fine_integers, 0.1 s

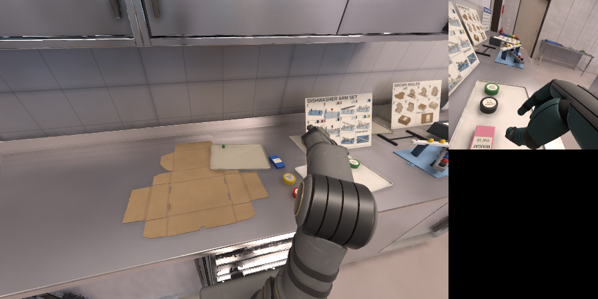R 427 -375 145, 41 -31 -86, -38 -91 14, 13, tips 13 21 104, 13 58 106, 5 36 62. Base. Camera 24 141 564, 78 -16 -61, -20 -98 0
42709,-37506,14523,27743,-5057,6989,1291,1311,2144,10427,1264,5754,10555,503,3636,6231,0,0,0

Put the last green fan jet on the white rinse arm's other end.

44793,-36570,14214,27928,-4465,7091,1325,1324,2117,10431,1259,5803,10562,492,3640,6167,0,-5,0
